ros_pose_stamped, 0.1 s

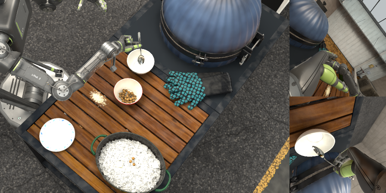R 650 35 925, 92 33 -19, -37 62 -70, 0, tips 15 38 124, 24 52 125, 6 51 124, -10 43 56, -22 42 51. L 409 91 1114, 14 -99 -3, -99 -14 5, 96, tips 15 12 123, 21 -106 124, 4 -106 125, -13 -107 122, -28 -104 102. Camera 616 -983 2546, 5 41 -91, 99 6 8
right_pose: {position: {x: 0.6502, y: 0.0354, z: 0.9247}, orientation: {x: -0.414, y: 0.653, z: -0.140, w: 0.619}}
right_gripper: {position: 0.0000}
right_thumb: {thumb_x: 0.0153, thumb_y: 0.0380, thumb_z: 0.1240}
right_index: {index_x: 0.0236, index_y: 0.0519, index_z: 0.1247}
right_middle: {middle_x: 0.0061, middle_y: 0.0508, middle_z: 0.1238}
right_ring: {ring_x: -0.0104, ring_y: 0.0432, ring_z: 0.0557}
right_little: {little_x: -0.0219, little_y: 0.0419, little_z: 0.0509}
left_pose: {position: {x: 0.4094, y: 0.0911, z: 1.1140}, orientation: {x: 0.553, y: -0.456, z: 0.514, w: 0.471}}
left_gripper: {position: 0.0960}
left_thumb: {thumb_x: 0.0150, thumb_y: 0.0120, thumb_z: 0.1231}
left_index: {index_x: 0.0211, index_y: -0.1056, index_z: 0.1242}
left_middle: {middle_x: 0.0040, middle_y: -0.1062, middle_z: 0.1253}
left_ring: {ring_x: -0.0126, ring_y: -0.1069, ring_z: 0.1215}
left_little: {little_x: -0.0282, little_y: -0.1044, little_z: 0.1022}

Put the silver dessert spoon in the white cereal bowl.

right_pose: {position: {x: 0.6489, y: 0.0431, z: 0.9224}, orientation: {x: -0.417, y: 0.649, z: -0.138, w: 0.621}}
right_thumb: {thumb_x: 0.0150, thumb_y: 0.0490, thumb_z: 0.1201}
right_index: {index_x: 0.0225, index_y: 0.0472, index_z: 0.1229}
right_middle: {middle_x: 0.0059, middle_y: 0.0467, middle_z: 0.1219}
right_ring: {ring_x: -0.0106, ring_y: 0.0435, ring_z: 0.0554}
right_little: {little_x: -0.0215, little_y: 0.0417, little_z: 0.0511}
left_pose: {position: {x: 0.4093, y: 0.0909, z: 1.1141}, orientation: {x: 0.553, y: -0.456, z: 0.515, w: 0.470}}
